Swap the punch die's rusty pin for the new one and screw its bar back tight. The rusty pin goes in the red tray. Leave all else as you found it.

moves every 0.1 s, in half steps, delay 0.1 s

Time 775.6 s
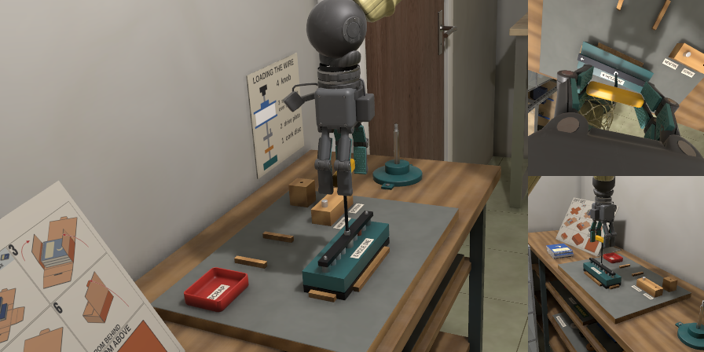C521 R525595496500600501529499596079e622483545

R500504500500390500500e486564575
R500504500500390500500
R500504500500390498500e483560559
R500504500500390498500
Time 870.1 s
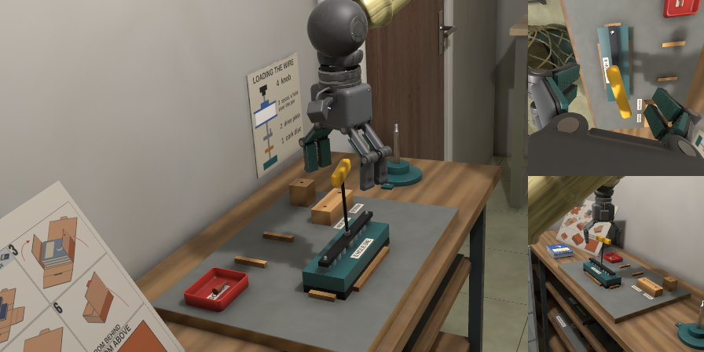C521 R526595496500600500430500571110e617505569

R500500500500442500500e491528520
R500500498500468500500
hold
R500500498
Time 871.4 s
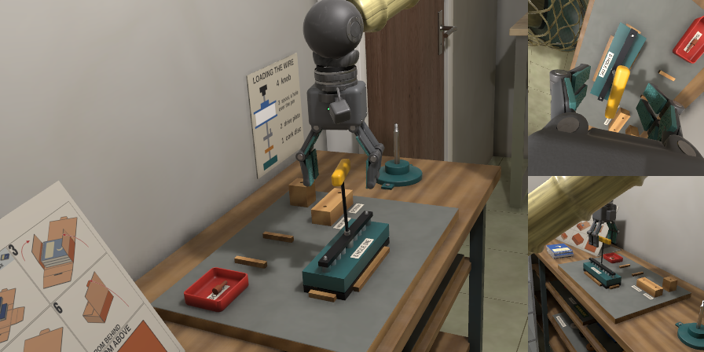C521 R524595497500600500406500533076e614512573

R500500498500500500460
R500500498500500500460
R500500500500500500478
hold
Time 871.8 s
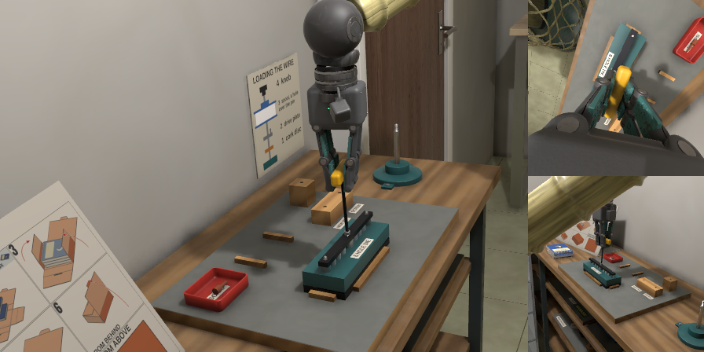C521 R525595497500600500406500533015e614512573

hold
R500500500502504500500
R500500498502526500500
R500502498502550502500e506478485
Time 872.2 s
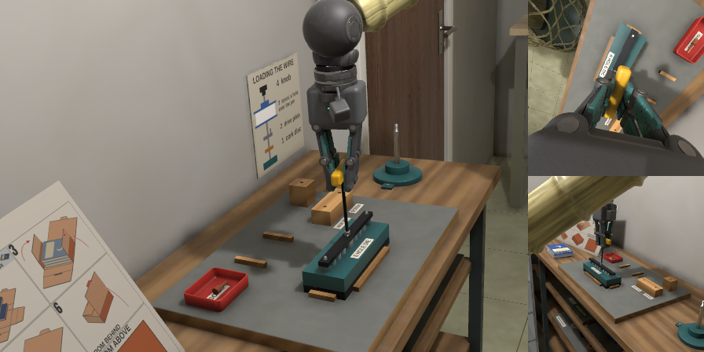C521 R525595497501600500406501534015e614512573

R500502498500574502500
R500502498500592502500e515458469
R500502498500598502500
R500502498500598502500e515450457
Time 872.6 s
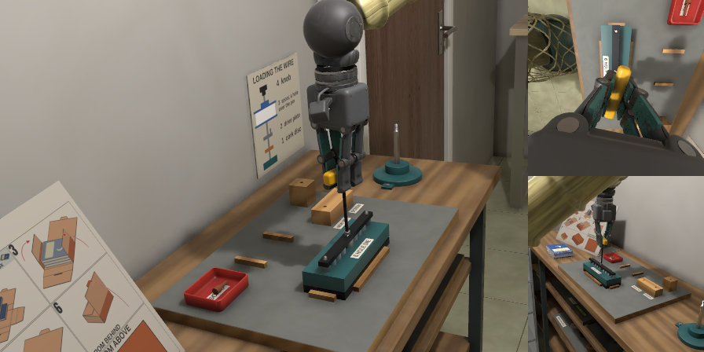C521 R525595497501600500436501576015e616505568

R500502500500600502500
R500502500500600500500e514450449
R500502500500600500500
R500500498502600500500e510448438
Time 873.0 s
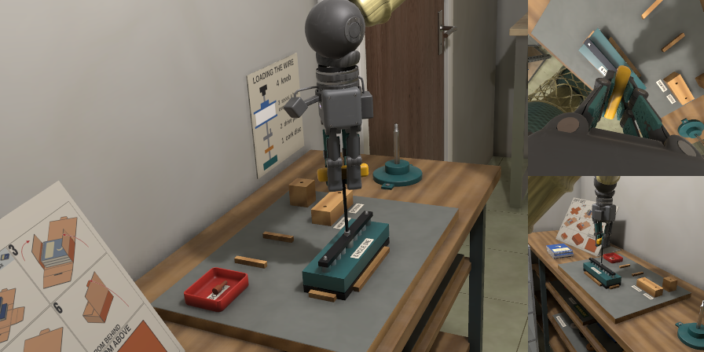C521 R525595496500600499505501600014e619494558

R500500498502598500500
R502500498500598500500e511448427
R502500498500600500500e510450423
R502500498502600500509
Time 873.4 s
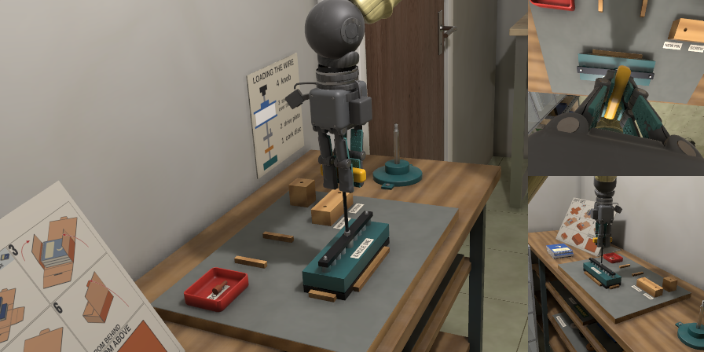C521 R525595496500600500572500570014e622483544

R502500498500598500500e506454412
R500500498500596500500e505462416
R502500500500582500500
R500498500500564500500
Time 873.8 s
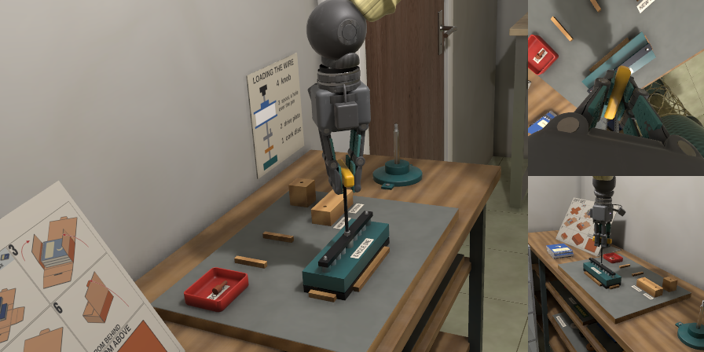C521 R525596496500600500600500502015e623473525

R500498498500542500500e500486460
R500498500502522500500
R500498500500508500500
R502500500500502500540
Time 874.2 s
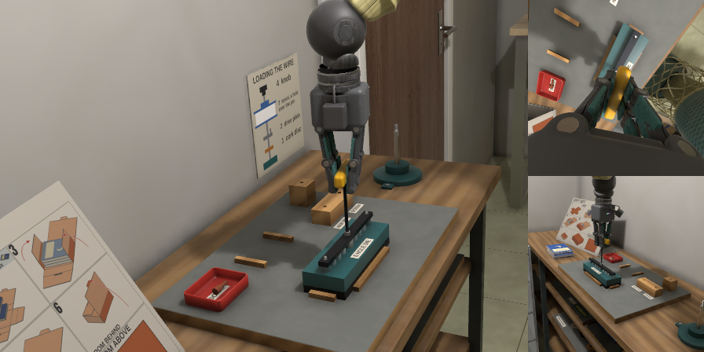C521 R525596496500600500595500468015e623469515

R500500498500500500540
R500500498500500500540
R500500500500500500540
R500500500500500500540
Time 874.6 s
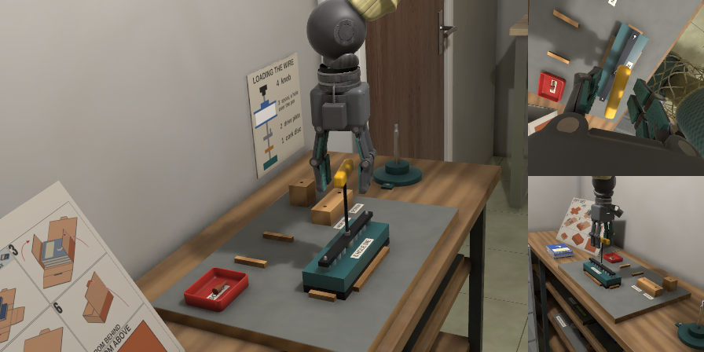C521 R526596496500600500594500467060e623469515

R500500500500500500535
hold
hold
R500498500500496500500
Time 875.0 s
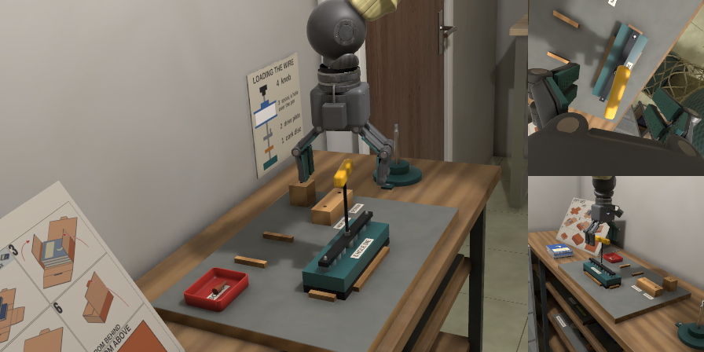C521 R526596496500600500594500467110e623469515

R500498500500474500500
R500500498500448500500e501518555
R500502500500422500500
R500500502500406500500e496538592
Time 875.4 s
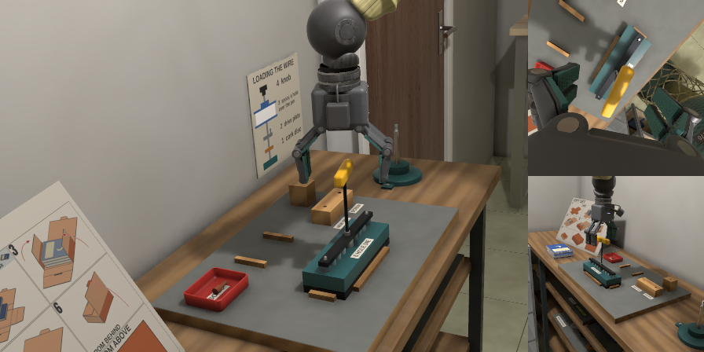C521 R526595496500600500599500486110e623471520

R502500500500400500500
R500500500500398500500e492550590
R500500498500398500500
R500500500500398500500e489554581
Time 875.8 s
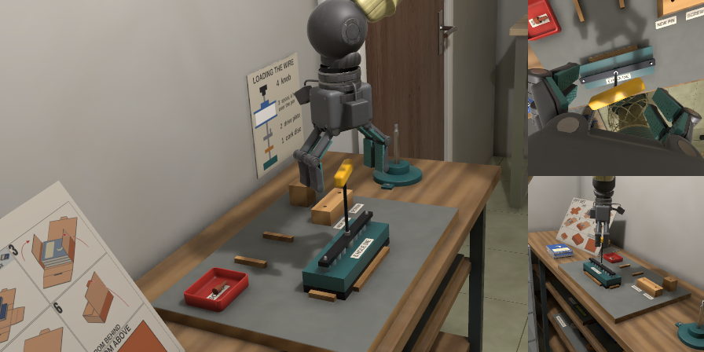C521 R526595496500600500582500557110e622480540

R500500500500398500500
R500500500500398500500e486556567
R500500498500398500500
R500500498500398500500e485556557
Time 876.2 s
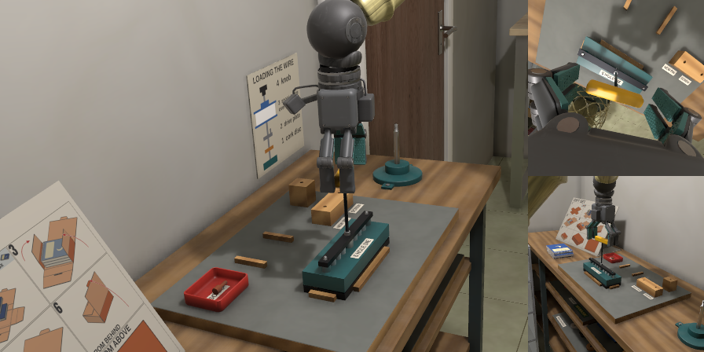C521 R526595496500600500518500598110e620492556

R500500500500398500500
R500502500500398500500e485554547
R502502500500398500500
R502500498500398500500e484552539
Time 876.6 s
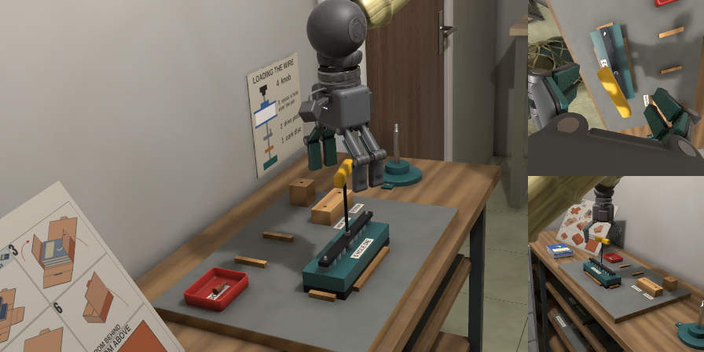C521 R526595496500600500444500583110e617504567

R500500498500398500500
R500500500500398500500e485548531
R500500500500398500500
R500500500500398500500e484546525
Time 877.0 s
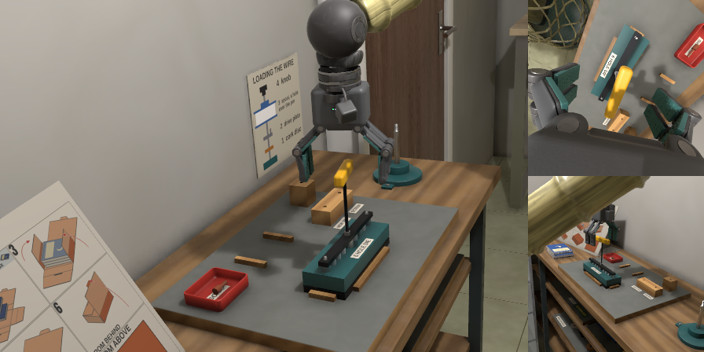C521 R526595496500600500402500519110e614514575

R500500498500398500500
R500500498500398500500e485544521
R500500498500398500500
R500500500500402500500e487542518
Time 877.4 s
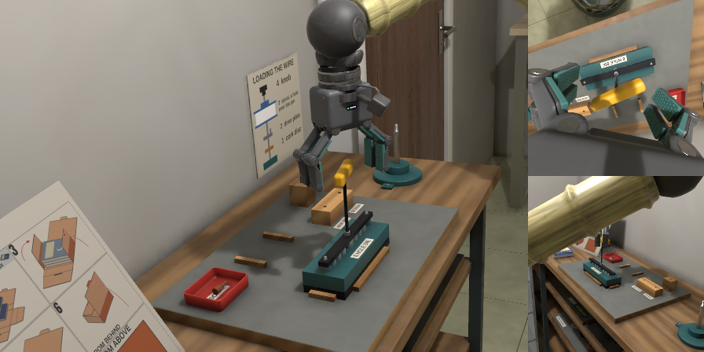C521 R526595496500600500417500445110e611524580

R500500500500420500500
R500502500500442500500
R502500498500470500500
hold
